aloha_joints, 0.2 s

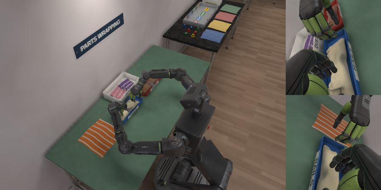R joints 90 37 -81 84 109 -63 -32, 540 -88 138, 2 5 -100, 26 96 6, 43, tips 15 18 124, 21 76 125, 4 76 125, -13 76 122, -28 78 109. L joints 75 29 -58 77 92 -76 -33, 558 74 128, 1 -5 -100, -26 97 -5, 44, tips 15 -17 124, 21 -76 125, 4 -76 125, -13 -77 122, -28 -78 110. Torso joints 349. Base. Camera -128 848 1407, 37 -58 -73, -85 -53 -1
[1.315, 0.503, -1.016, 1.348, 1.613, -1.332, -0.567, 0.45, 0.015, -0.017, 0.124, 0.021, -0.076, 0.125, 0.004, -0.076, 0.125, -0.013, -0.077, 0.122, -0.028, -0.078, 0.110, 1.563, 0.654, -1.421, 1.458, 1.899, -1.100, -0.563, 0.45, 0.015, 0.018, 0.124, 0.021, 0.076, 0.125, 0.004, 0.076, 0.125, -0.013, 0.076, 0.122, -0.028, 0.078, 0.109, 0.349, 0.000, 0.000, 0.000]

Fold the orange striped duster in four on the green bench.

[1.315, 0.504, -1.016, 1.349, 1.613, -1.332, -0.567, 0.46, 0.015, -0.017, 0.124, 0.021, -0.076, 0.125, 0.004, -0.077, 0.125, -0.013, -0.077, 0.122, -0.028, -0.078, 0.110, 1.563, 0.654, -1.421, 1.459, 1.898, -1.100, -0.562, 0.45, 0.015, 0.018, 0.124, 0.021, 0.076, 0.125, 0.004, 0.076, 0.125, -0.013, 0.077, 0.122, -0.027, 0.078, 0.109, 0.349, -0.012, 0.060, 0.000]
